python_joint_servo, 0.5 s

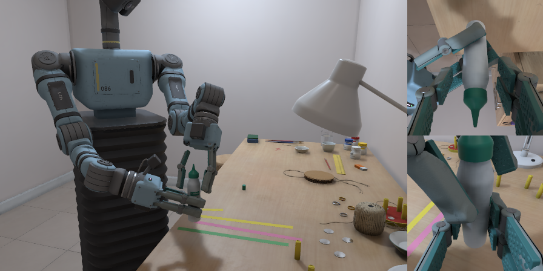R joints 42 -9 44 64 -61 95, 570 64 865, 36 87 -33, 92 -38 1, 29. L joints 47 -9 75 15 -98 -37, 569 62 917, 36 -39 -85, 74 67 0, 55. Torso joints 317. Camera 1191 -236 1183, -87 45 -21, 46 89 0
right.servo_j([0.724, -0.155, 0.764, 1.110, -1.069, 1.662])
right.gripper.move(0.029)
left.servo_j([0.818, -0.160, 1.317, 0.257, -1.710, -0.648])
left.gripper.move(0.055)
torso.move(0.317)

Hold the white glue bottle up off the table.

right.servo_j([0.724, -0.155, 0.762, 1.112, -1.069, 1.659])
right.gripper.move(0.027)
left.servo_j([0.815, -0.160, 1.319, 0.256, -1.708, -0.649])
torso.move(0.322)
